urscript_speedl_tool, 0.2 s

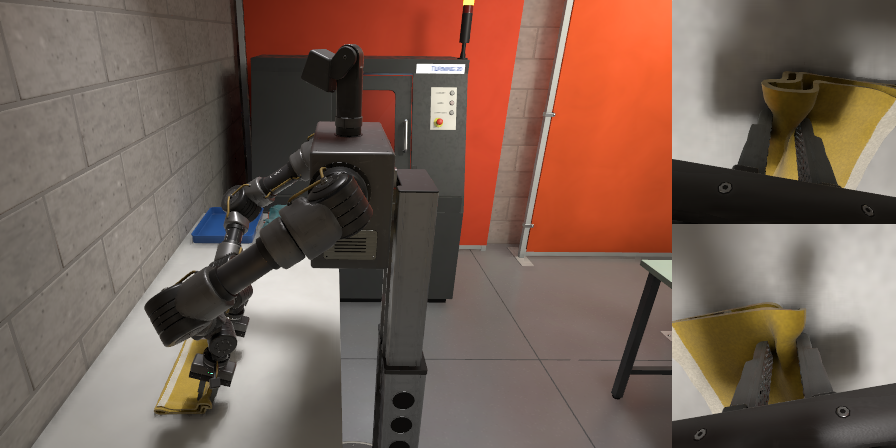R -347 917 1164, -28 96 0, 96 28 -1, 24. L -346 917 954, -28 96 0, -96 -28 1, 22. Base. Camera 934, 0 39 92, 100 -1 0

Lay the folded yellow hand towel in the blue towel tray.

speedl(in_tool([-0.001, -0.002, -0.001, 0.02, 0.00, -0.01]), a=5) # right
rq_move(201) # right
speedl(in_tool([0.000, 0.002, 0.001, -0.02, 0.00, -0.02]), a=5) # left
rq_move(204) # left
set_base([0.000, 0.000, 0.00])
